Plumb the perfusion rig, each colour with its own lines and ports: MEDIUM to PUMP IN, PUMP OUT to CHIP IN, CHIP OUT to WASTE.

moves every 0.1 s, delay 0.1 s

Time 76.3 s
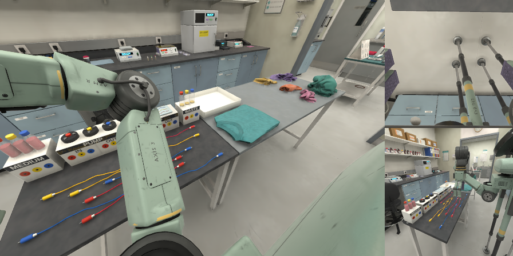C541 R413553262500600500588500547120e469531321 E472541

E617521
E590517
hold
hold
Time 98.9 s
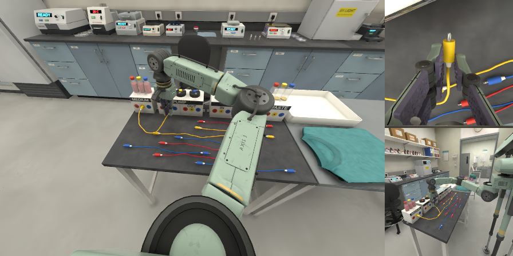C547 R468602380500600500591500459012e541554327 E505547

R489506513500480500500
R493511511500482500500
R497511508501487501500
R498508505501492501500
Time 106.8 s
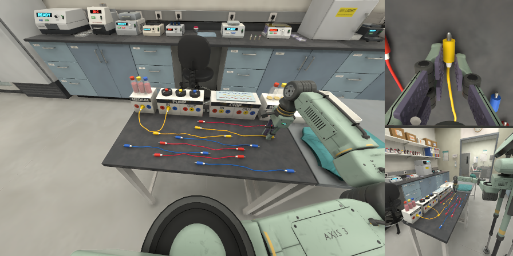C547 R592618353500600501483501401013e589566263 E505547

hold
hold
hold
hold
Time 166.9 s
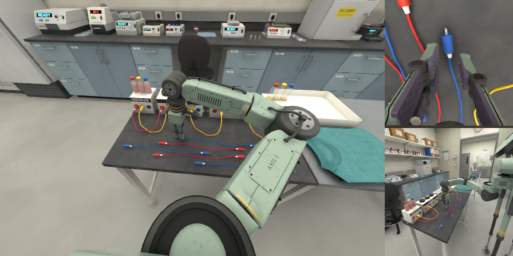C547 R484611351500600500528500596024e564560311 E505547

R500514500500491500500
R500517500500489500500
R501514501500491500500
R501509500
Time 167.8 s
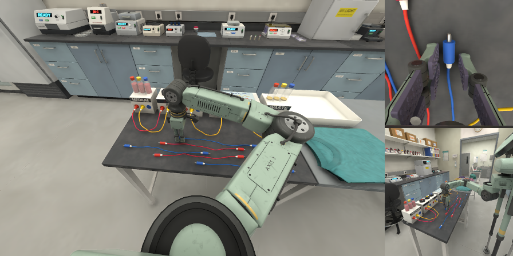C547 R484618351500600500514500599024e564565311 E505547

hold
hold
hold
hold
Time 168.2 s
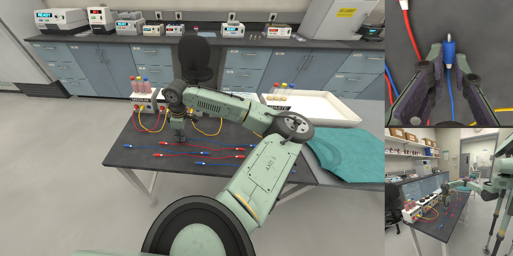C547 R484618351500600500514500599013e564565311 E505547

hold
hold
hold
hold
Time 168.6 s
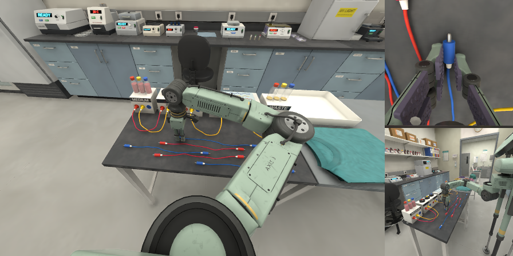C547 R484618351500600500514500599012e564565311 E505547

R501494500500503500500
R501487501500508500500
R503478504500513500500e501485497
R504474506500517500500e500482497
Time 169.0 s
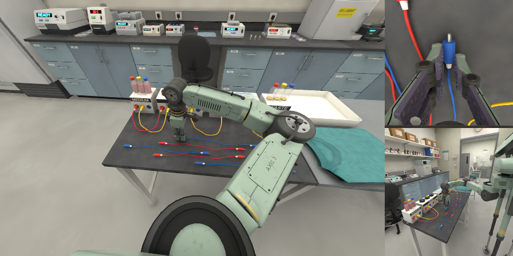C547 R484616352500600500519500598012e565564311 E505547

R507472510500520500500e499481497
R510477512500520500500e499485497
R512484514500519500500e501489496
R512490515500520500500e501493497
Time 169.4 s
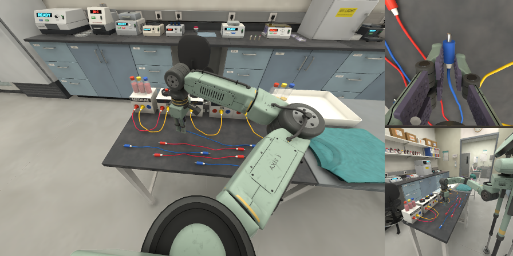C547 R487605355500600500544500590012e564557310 E505547

R512495515500520500500e500494498
R512499516500520500500e500494498
R512500516500519500500e500497499
R512500515500519500500e500497499
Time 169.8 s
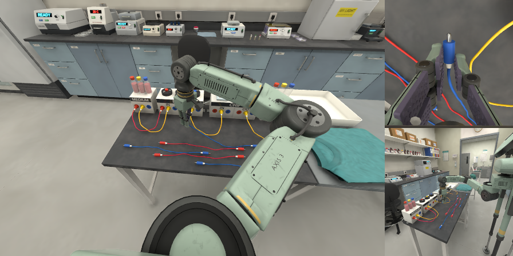C547 R492602361500600500568500574012e564554309 E505547

R512500515501520499500
R512500516501520499500
R511500516500519500500
R511500516500519500500
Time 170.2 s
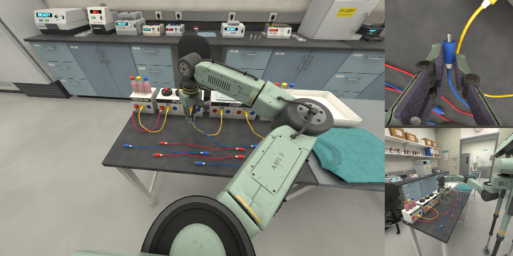C547 R497602368500600500586500552012e564553309 E505547

R511500516500520500500
R511500516500520500500e497494501
R510501516500519500500e497494501
R508502516501519500500
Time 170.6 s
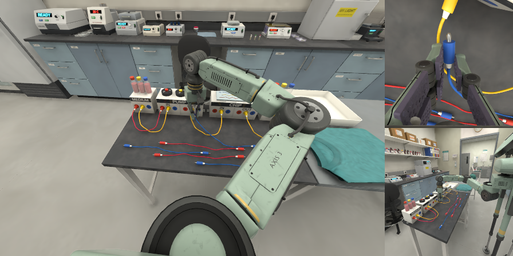C547 R502602375500600499597500525012e563552310 E505547

R507507514501520500500
R505512511500519500500
R503512508500513500500
R502509506500508500500
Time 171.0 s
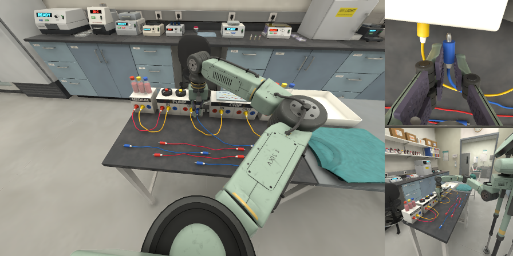C547 R505605380500600500600500498012e562552311 E505547

R500505502
R500502500501501500500
hold
R500499500
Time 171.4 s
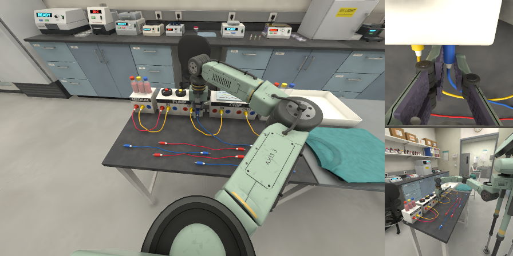C547 R505608382500600500600500491012e562554312 E505547

hold
hold
R500500503
R501500507
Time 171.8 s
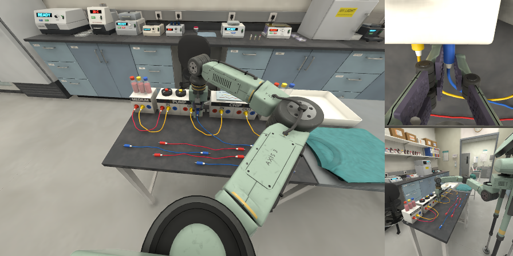C547 R505607382500600500600500491012e562553312 E505547

R501501509
R501500509501500499500
R501500510502500499500
R501500513503500500500
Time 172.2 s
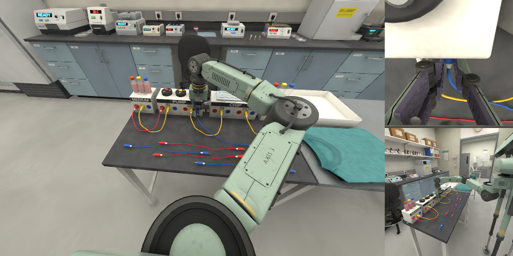C547 R505607384500600500600500491012e560554313 E505547

R501500513503500500500
R501500512504500500500
R501500511
Re499496500
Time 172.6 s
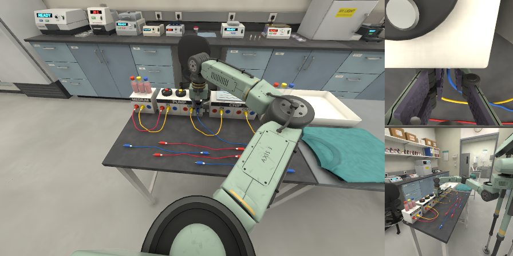C547 R506607387501600500600499491012e559554315 E505547

hold
hold
R500500507503501500500
R500500504502501500500
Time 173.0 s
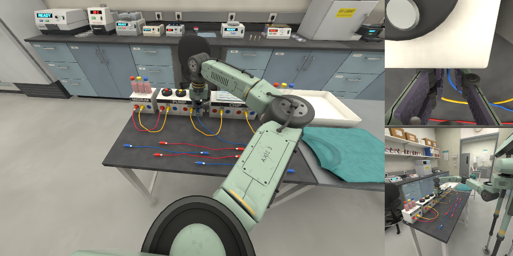C547 R506607387501600500600499491012e559554315 E505547

R500500501501500501500
R500501499
R499500498
hold
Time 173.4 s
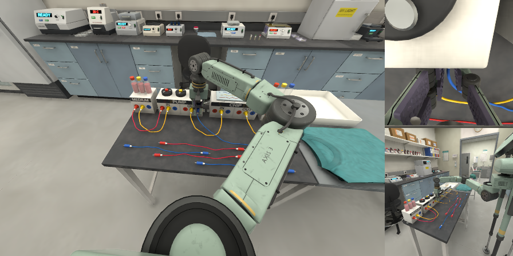C547 R506607386500600500600500491012e560554314 E505547

R499500499499500500500
hold
hold
R499500498500500500512
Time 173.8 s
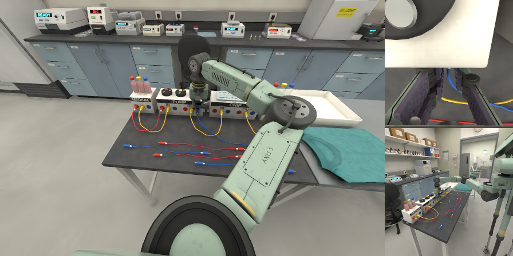C547 R506607386500600500600500490012e560554314 E505547

hold
hold
hold
hold
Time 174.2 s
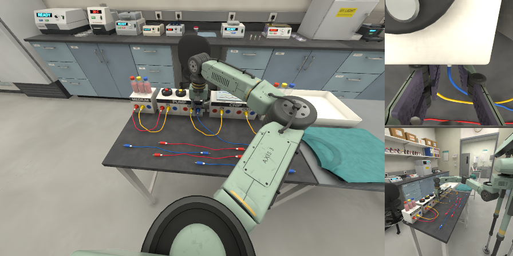C547 R505607386500600501600500490024e560554314 E505547

hold
R501495500500504500500
R502490498500509500500e500491497
R505487493500514500500e503487493
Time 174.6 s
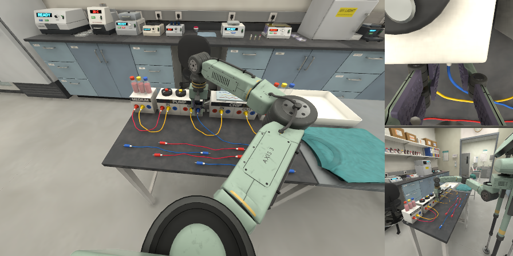C547 R506606385500600500599500487024e560554313 E505547

R509488487499518500500
R516491482500520500500
R521496478500520500500
R526499477500519500500
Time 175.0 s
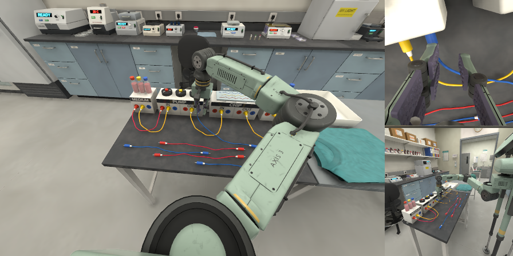C547 R510602380500600501593500462024e563549309 E505547

R528500477499520500500e520494472
R528500478499520500500e518493472
R529500477499520500500e517494471
R528500478500519500500e516497471
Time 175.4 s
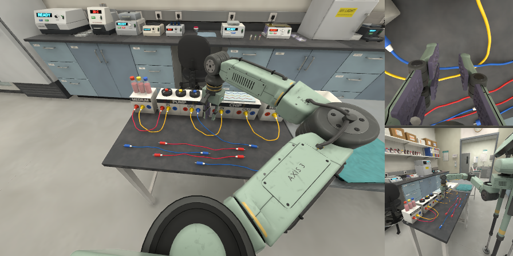C547 R522602370500600500578500437024e572547297 E505547

R529500479500520500500e515497470
R529500480499520500500e513496471
R530500480499520500500e512496471
R531500480499520500500e511496470
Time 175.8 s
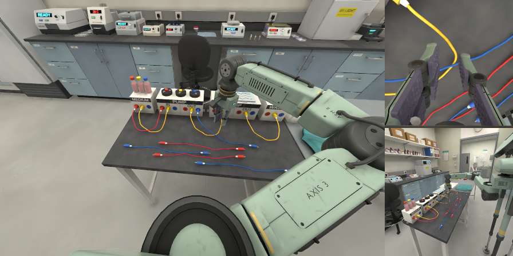C547 R534602361500600500557500418024e578546285 E505547

R530500480500520500500e509496470
R530500480500519500500e508497470
R530500480500520500500e507497470
R530500481499520500500e506498472
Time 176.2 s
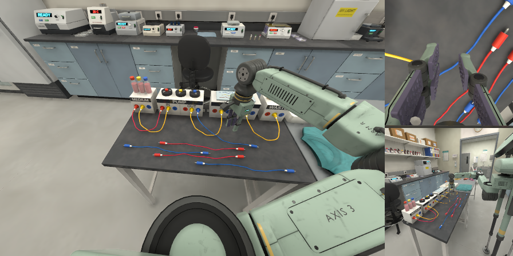C547 R546602353500600500532500405024e582544272 E505547

R531500481499520500500e504497472
R530500481500520500500e503497473
R529500482500520500500e502497474
R524500485500519500500e501497479
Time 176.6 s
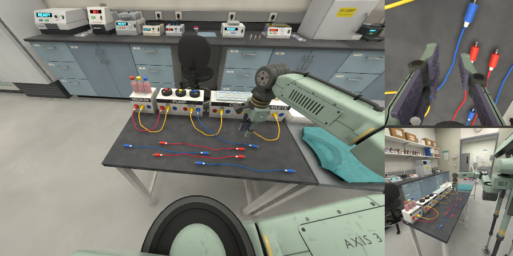C547 R559602345500600500503500400024e584543260 E505547

R520500488499519500500e500496484
R513500492499516500500e500498490
R509500495500512499500e502505493
hold
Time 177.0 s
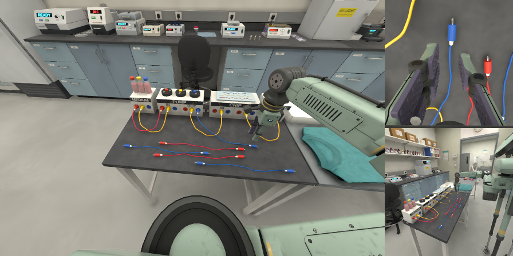C547 R566602341499600500478500403024e585542252 E505547

R501500499500502500500
hold
hold
R500506500
